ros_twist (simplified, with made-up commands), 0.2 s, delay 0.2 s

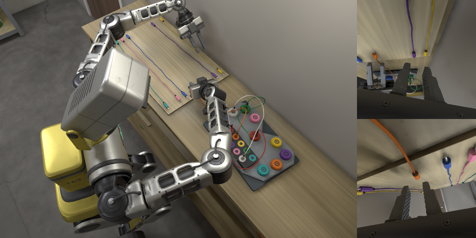R 464 204 47, -2 81 -58, -100 -2 1, 24. L 544 338 106, 27 -63 -73, 96 12 26, 24. Base. Camera 157 -435 928, 17 48 -86, 94 -35 -1

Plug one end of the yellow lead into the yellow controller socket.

right_twist: {linear: {x: -0.003, y: 0.001, z: -0.033}, angular: {x: 0.00, y: 0.00, z: 0.04}}
right_gripper: {position: 0.024}
left_twist: {linear: {x: 0.000, y: 0.000, z: 0.000}, angular: {x: 0.00, y: 0.00, z: 0.00}}
left_gripper: {position: 0.024}
cmd_vel: {linear: {x: 0.000, y: 0.000}, angular: {z: 0.00}}
